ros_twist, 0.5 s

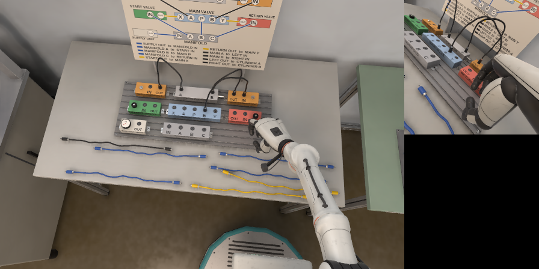R 630 142 82, 8 23 -97, 90 40 17, 8, tips 24 46 154, 25 88 157, 9 62 105, -14 57 94, -30 55 85. Base. Camera 236 308 1230, 32 3 -95, 10 -100 0

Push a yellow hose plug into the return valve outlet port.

twist: {linear: {x: -0.170, y: 0.090, z: -0.054}, angular: {x: 0.27, y: 0.31, z: -0.86}}
gripper: {position: 0.007}
thumb: {thumb_x: 0.000, thumb_y: 0.000, thumb_z: 0.000}
index: {index_x: 0.000, index_y: 0.000, index_z: 0.000}
middle: {middle_x: 0.000, middle_y: 0.000, middle_z: 0.000}
ring: {ring_x: 0.000, ring_y: 0.000, ring_z: 0.000}
little: {little_x: 0.000, little_y: 0.000, little_z: 0.000}
cmd_vel: {linear: {x: 0.000, y: 0.000}, angular: {z: 0.000}}
